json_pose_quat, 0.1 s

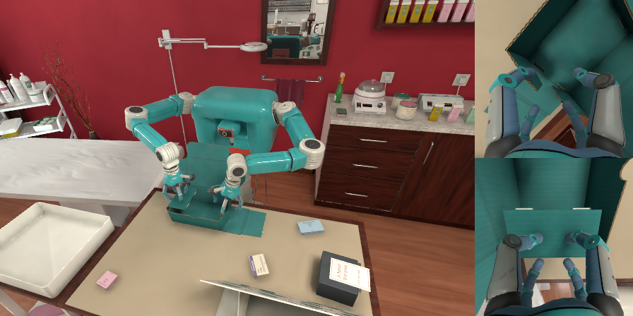R 502 -106 103, 1 3 -100, 75 -67 -1, 50, tips 0 -31 123, 31 0 123, 0 32 123, -32 0 123. L 490 113 94, 2 -26 -97, 5 -97 26, 78, tips 0 46 123, 45 0 123, 0 -45 123, -29 0 120. Base. Camera 1163 422 817, -78 -29 -56, -32 95 -4
{"right": {"position": [0.502, -0.106, 0.103], "rotation": [0.012, -0.913, -0.409, -0.011], "gripper": 0.050, "thumb": [0.000, -0.031, 0.123], "index": [0.031, 0.000, 0.123], "middle": [0.000, 0.032, 0.123], "ring": [-0.032, 0.000, 0.123]}, "left": {"position": [0.490, 0.113, 0.094], "rotation": [0.129, 0.991, 0.027, 0.006], "gripper": 0.078, "thumb": [0.000, 0.046, 0.123], "index": [0.045, 0.000, 0.123], "middle": [0.000, -0.045, 0.123], "ring": [-0.029, 0.000, 0.120]}, "base": [0.000, 0.000, 0.000]}

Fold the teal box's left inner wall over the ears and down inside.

{"right": {"position": [0.502, -0.106, 0.102], "rotation": [0.012, -0.913, -0.409, -0.010], "thumb": [0.000, -0.032, 0.123], "index": [0.032, 0.000, 0.123]}, "left": {"position": [0.487, 0.113, 0.089], "rotation": [0.127, 0.992, 0.026, 0.004], "gripper": 0.063, "thumb": [0.000, 0.037, 0.123], "index": [0.039, 0.000, 0.123], "middle": [0.000, -0.039, 0.123], "ring": [-0.037, 0.000, 0.123]}, "base": [0.000, 0.000, 0.001]}
